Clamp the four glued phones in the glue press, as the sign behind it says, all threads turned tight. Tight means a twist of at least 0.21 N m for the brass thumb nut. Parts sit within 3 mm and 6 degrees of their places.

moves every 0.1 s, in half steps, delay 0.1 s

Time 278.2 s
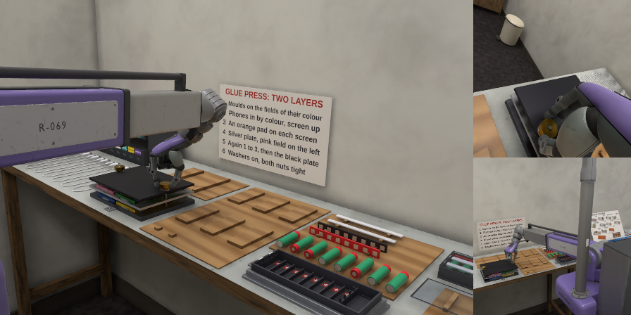C515 R455590514500600500403500522022t515530621i524566623m506566623r491531576l482531568e472538488

R501498497500582500500t505532484i497480494m500481492r500499496l502500496
R501498497500604500500r500499496l501499496
R499498498502610499500r500499496l501499496
R498498496502612499500r500499496l501500496
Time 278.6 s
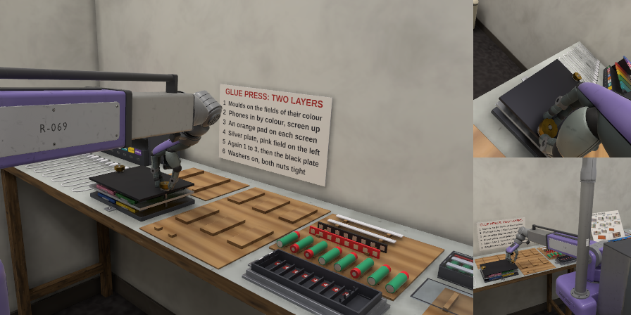C515 R455591514500600499422500563020t514530621i525565623m507565623r491530572l484531563e468538477

R498498496502612499500t506533484r500499496
R499498498502612499500t507533484r500499496l500500498
R499498498501610497500r500500496l500500498
R499498498501610497500t509533483r500500496l500501499
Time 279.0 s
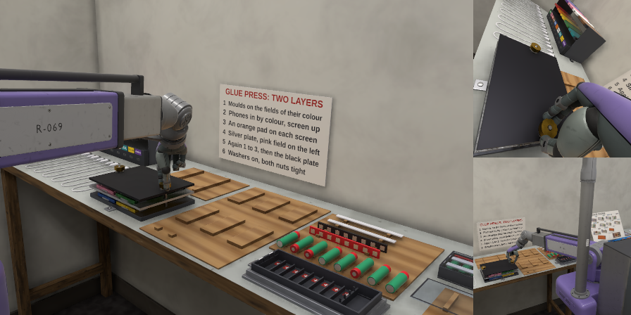C515 R455591514500600499489501599020t513530621i525565623m508565623r492529568l484530558e452538464

R499498498501610497500
R500498500501610497500r500500497
R500498500501610497500
R500498500501610497500
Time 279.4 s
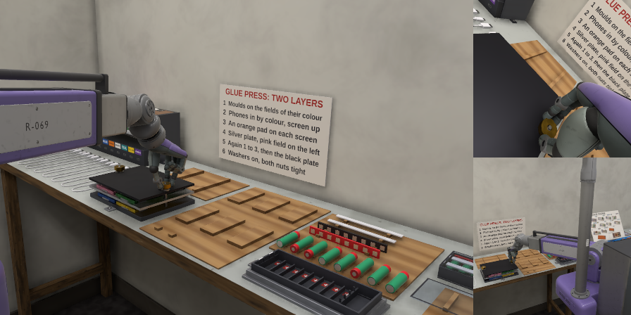C515 R455591513499600499560501580020t515530621i525565623m508565623r492529566l483531557e435538465

R501498502499612498500
R501498502499614498500
R501498502499612498500
R501498502499610498500
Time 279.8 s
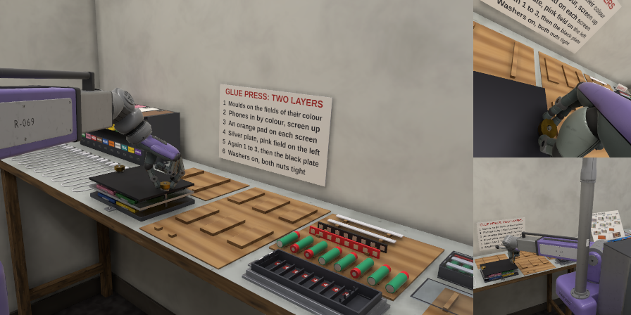C515 R455591514500600500599501516020t515529621i525565623m508565623r492529565l483531556e425538481

R503498503499610498500
R503498503498612501500
R503498501498604501500t509534483r500500498
R503496501498568501500
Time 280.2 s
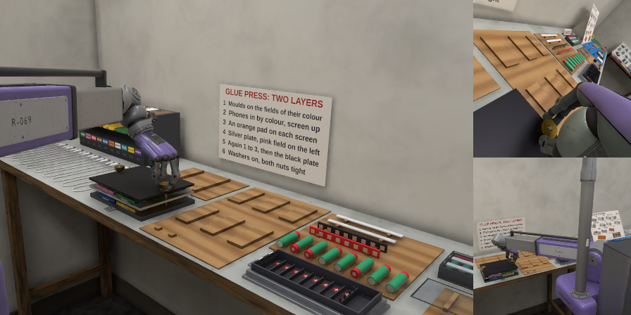C515 R455591514500600500582500443020t514529621i525564623m508565623r492529565l483531556e427538501

R503496501498530501500
hold
R504498500500502500500
hold
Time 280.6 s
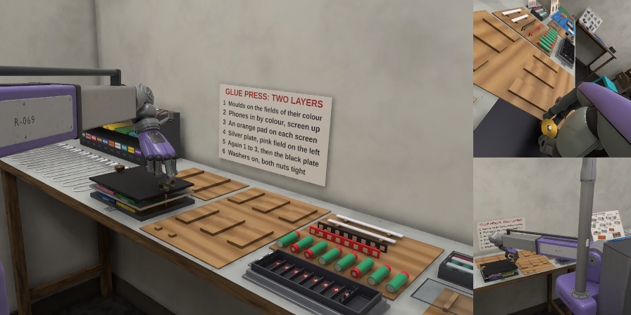C515 R455591514500600500561500421020t515529621i525565623m508565623r492528565l483531556e431538509

hold
Rt505519494i498490498m498491497r500500499
Rt500501500i500501500m500501500r500500501l500500501
Rt500499500r499500500l500500499
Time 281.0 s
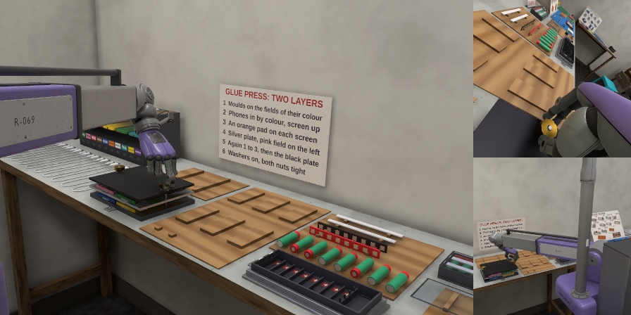C515 R455591514500600500561500421021t515529622i525565623m507565623r492528565l483531556e431538509

R503498501i500501500r500500499l500500499
Rt501500500m501500500r500500499l501500500
Rt501500500i500501500m500500499l500500501
Rt501496499i500504500m500504499r500500501
Rt501492499i499508500m499508499r500501505l500500506
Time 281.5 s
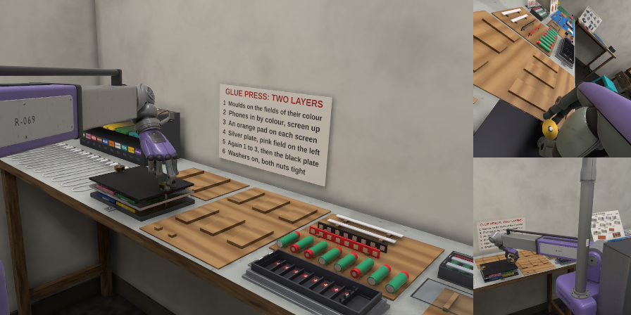C515 R455591514500600500561500421026t515526622i525566623m508568623r492528565l483531556e432538509

Rt500494500i499506500m499508500r500501505l500500510
Rt500498501m499503501l500499508
R501498497500476500500m499499501r500501503l499501507
R499498498500434500500m500498500r500501503
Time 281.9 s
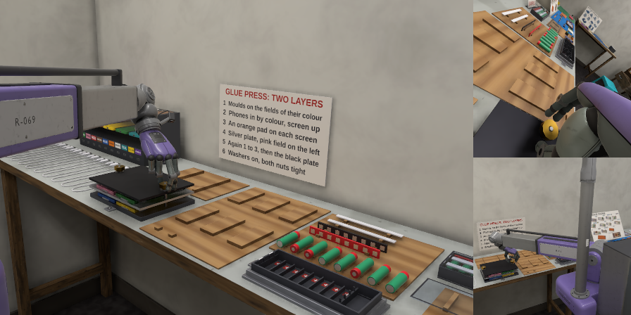C515 R455591514500600500561500421040t515520622i524573623m507576623r492529571l483531564e432538509

R498498496500400500500r499501503l500502505
R498496496502386499500i499500500r499501503
R498496496502382499500r499501503
R498496496502384499500
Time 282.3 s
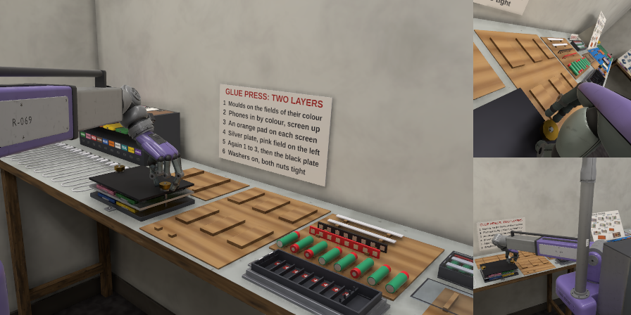C515 R455591514499600499595500467038t515521622i524574623m507574623r491531576l481532569e425538495

R498498496502384499500r500500501l501500501
R498498496502384499500
R500498496503384501500
R500498496503384501500
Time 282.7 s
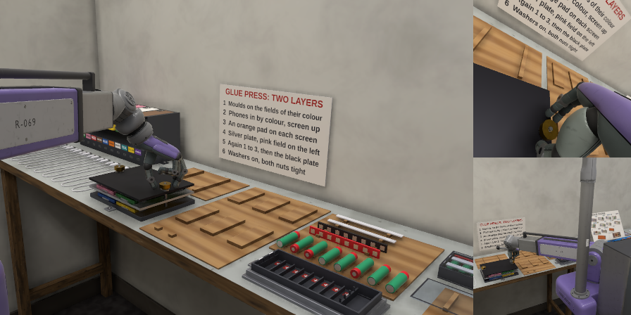C515 R455591514500600499589501546038t515521622i523574623m507574623r491531578l482532570e427538474

R500496496504408500500
R501496497504450500500
hold
hold
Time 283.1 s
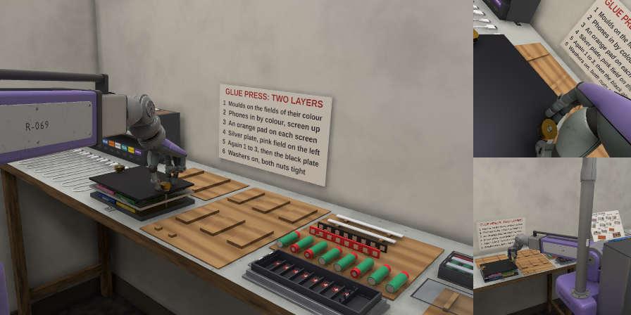C515 R455590514501600500547500588038t515521622i523574623m507574623r491531578l482532570e438538463

hold
R503498497500500500500
R501498497
Rt500502500i500498500m500499500
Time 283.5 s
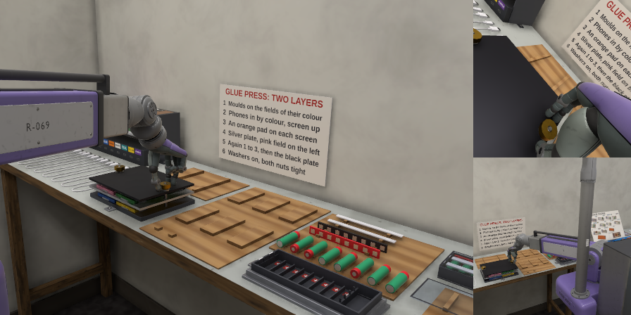C515 R455591514501600500546500589038t515521622i523574623m507574623r491531578l482532570e438538463

R498498496t500507498i500495499m499497499r500500499l501500500
Rt500502500i500497500m500498500r500499500
Rt500503500i500496500m500496500r500499500
Rt500503500i500497500m500496500r500500501
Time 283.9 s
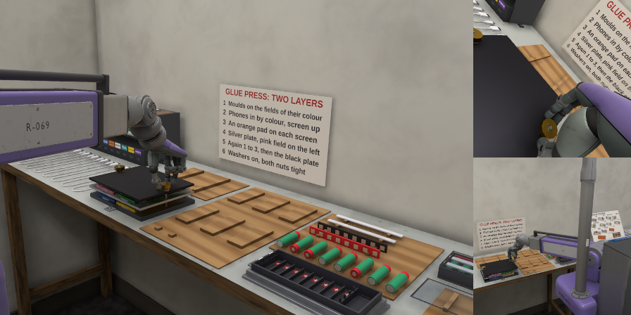C515 R455591513501600500546500589031t515525622i523570623m506572623r491531578l482532570e438538463

R501498497t500504500i500495500m500495500r500501500l500501501
Rt500504500i500495500m500495500
Rt500501500i500498500m500496500r500500499
Rt501511497i499494499m500495498r500499498l501500499
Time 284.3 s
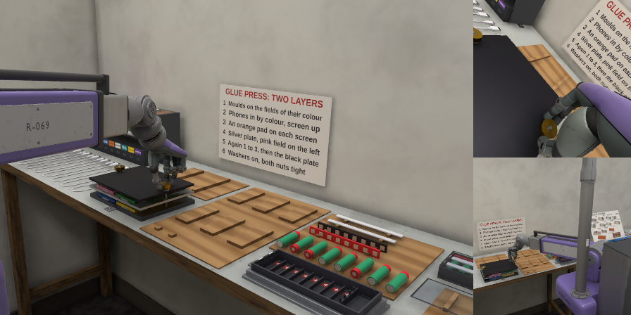C515 R455590514501600500546500589024t515527622i524566623m507567623r491532579l482532571e438538463

Rt502524490i498487496m499489495r500499496l501499496
Rt504534484i498482494m499483492r500499496l502499496
Rt503532485r500499496l502499496
R501498497500520500500t503532485i497481495m499483493r500499496l502500496
R501498497500558500500i497482495r500499496l501499496
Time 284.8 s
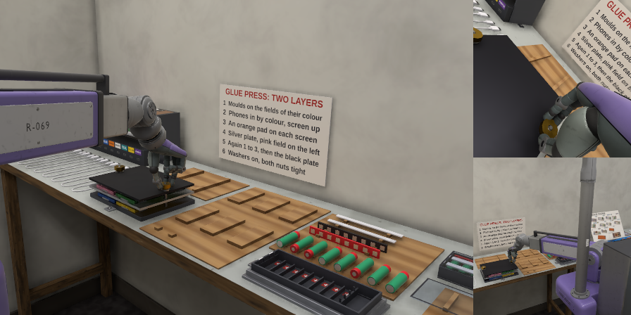C515 R455591513501600500546500589020t516530621i524564623m506566622r492531575l483531566e438538463

R502498499500588500500r500499496l501499496
R502498499500598500500i497481494m500482492r500499496l501499496
R502498499500600500500r500499496
R502498499500602500500r500499496l500500498
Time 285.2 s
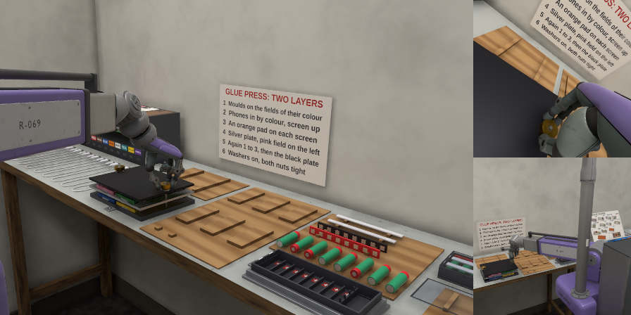C515 R455591514500600500583500555020t515530621i524564623m506566622r492529570l484530561e429538470

R501498497499580498500r500499496l500501498
R501498497499542498500
Rt505533484r500500496l500501499
hold
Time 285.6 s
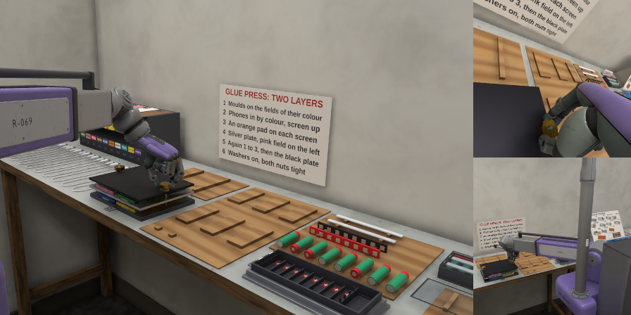C515 R455591514501600500600499505020t514530621i523564623m507566622r492528567l483531558e424538484

hold
R503498497501544502500
R503498497501582502500
R501498497500568500500
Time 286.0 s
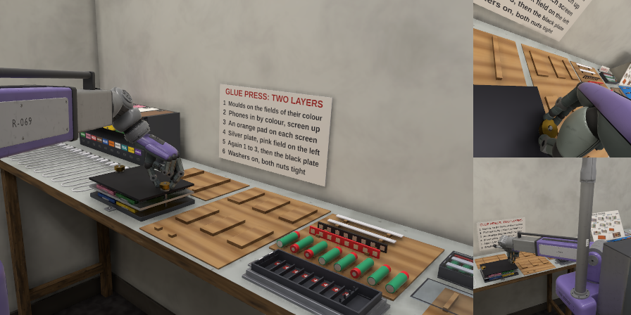C515 R455591514500600500600500495020t515530622i523564623m507566622r492528565l483531557e423538486

R501498497498530501500
R500498496498506501500
hold
hold
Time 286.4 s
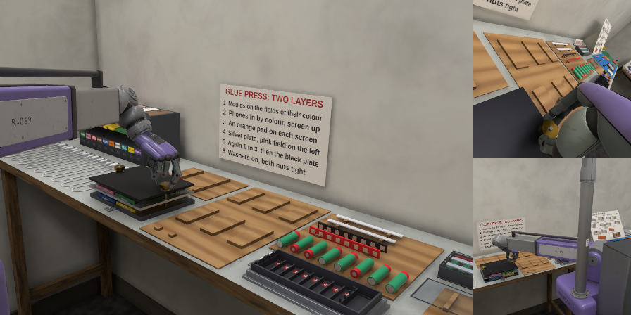C515 R455591514500600500594500465020t515530622i523564623m507566622r492528565l483531557e424538495

R503498497501544502500
R503498497501582502500
R501498497500568500500
hold
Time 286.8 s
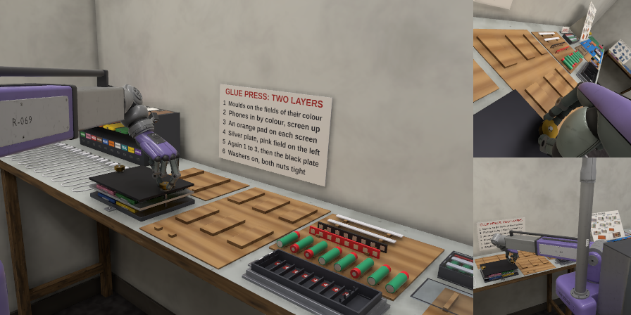C515 R455591514500600500581500441020t515530622i523563623m507565622r492528565l483531557e427538502

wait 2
Rt503518494i499492498m499491497
Rt500499500i500499500m500499500r500501500
Ri500501500m500501500r500501500
Rr500499500
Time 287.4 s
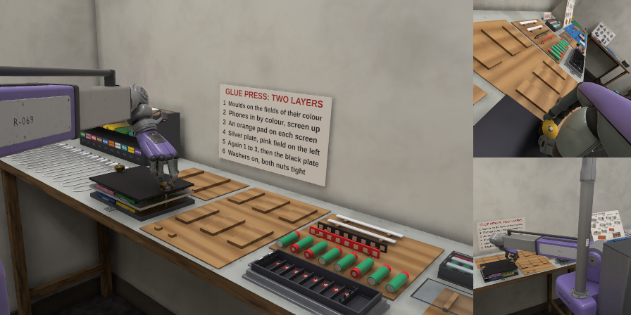C515 R455591514500600500573499431022t515528622i524564623m507566623r492528565l483531557e428538505

Rt500501500i499501500m500501500r500499499
Rt500500499i500501500m500501500
R501498497t500496500i500505500m500505500r500501500
R501498497500502500500t500492500i500510500m500508500r500500503l499501504
Rt500494500i500508500m499506500r499502507l499500506
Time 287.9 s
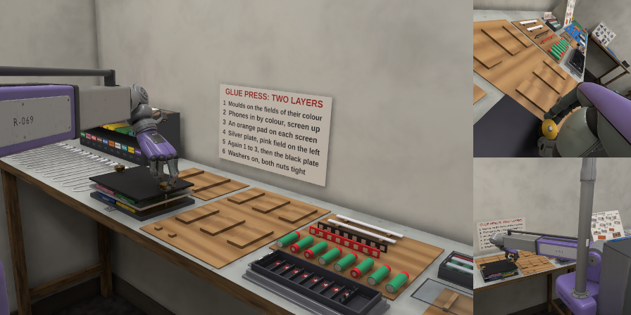C515 R455591514500600500573500432027t515526622i524567623m507569623r492528565l483531557e428538505

Rt500497500i500503500m499502500r499501506l500500510
Rt501500500r500501504l500500506
Rm500499500r500501503
R499498498501478502500t500501500r500501503l500501502
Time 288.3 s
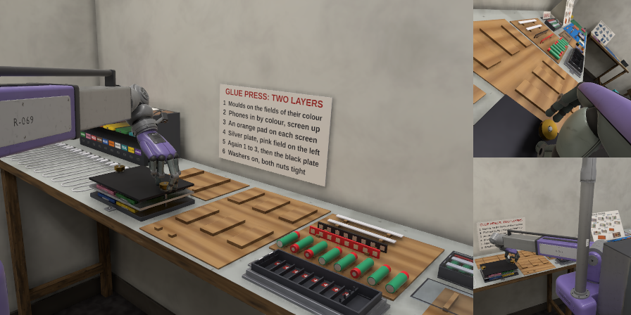C515 R455591514500600499572499431039t515520622i524574623m506574623r492530573l482531565e429539505

R499498498501438502500t500501500l500501502
R498498496500408500500r500501503l500501502
R498496496502394499500l500501502
R498496496502392499500l500500503
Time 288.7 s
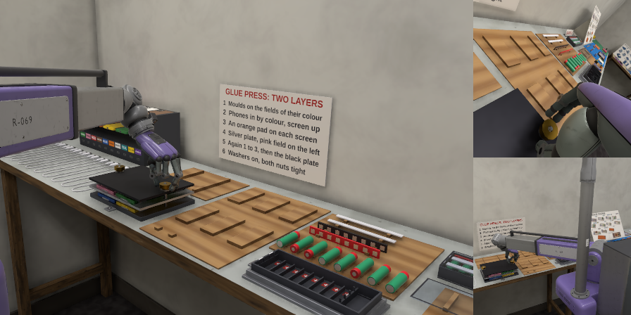C515 R455591514499600499592500461038t515521622i524574623m506574623r492531576l482532567e425538497

R498498496502392499500l500500503
R498498496502392499500l500500501
R500498496502394499500l500500501
R500498496503394501500
